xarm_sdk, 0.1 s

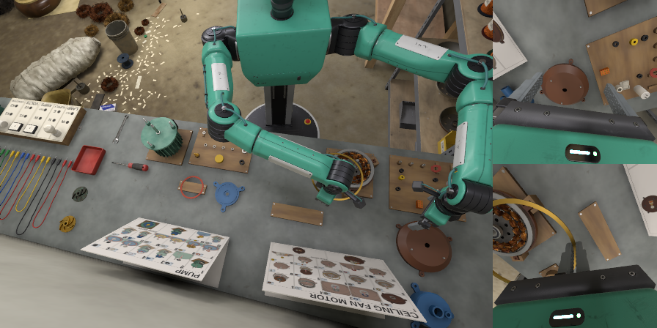R 634 140 942, 0 0 -100, 83 -55 0, 5. L 703 434 967, 0 -1 -100, -74 67 0, 110. Base. Camera 864 -38 1810, -38 -11 -92, -2 99 -12
right.set_servo_cartesian([634.5, 140.4, 942.2, -180.0, 0.1, 56.3])
right.set_gripper_position(41)
left.set_servo_cartesian([703.2, 434.3, 967.1, -179.9, -0.4, -132.2])
left.set_gripper_position(850)
base.move(0.0, 0.0, 0.0)

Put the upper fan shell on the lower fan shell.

right.set_servo_cartesian([608.7, 189.6, 943.1, -180.0, 0.1, 61.8])
right.set_gripper_position(1)
left.set_servo_cartesian([741.5, 462.3, 935.2, -180.2, -0.1, -144.8])
